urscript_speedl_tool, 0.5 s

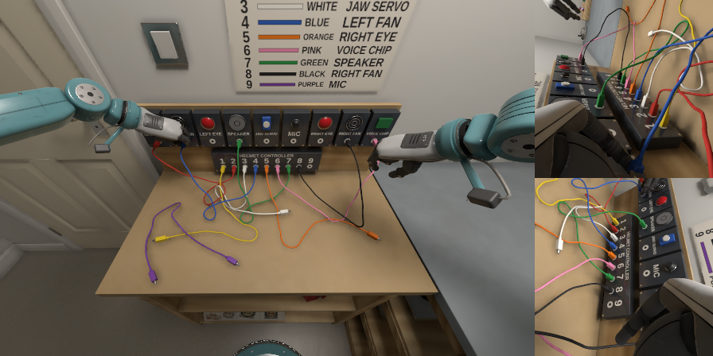R 271 298 314, 24 91 34, -82 0 57, 11, tips 16 28 124, 15 66 125, 6 43 74. L -257 330 470, 2 82 58, -100 0 4, 0, tips 17 -38 124, 16 -59 125, 6 -36 72. Base. Head 0 46. Camera 494, 0 72 70, 100 0 0

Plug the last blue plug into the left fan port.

speedl(in_tool([0.000, 0.000, 0.000, 0.00, 0.00, 0.00]), a=5) # right
rq_move(227) # right
set_thumb([0.000, 0.000, 0.000]) # right
set_index([0.000, 0.000, 0.000]) # right
set_middle([0.000, 0.000, 0.000]) # right
speedl(in_tool([0.010, -0.007, -0.007, -0.02, 0.01, -0.03]), a=5) # left
rq_move(254) # left
set_thumb([0.000, 0.000, 0.000]) # left
set_index([0.000, 0.000, 0.000]) # left
set_middle([0.000, 0.000, 0.000]) # left
set_base([0.000, 0.000, 0.000])
set_head([0.00, 0.00])
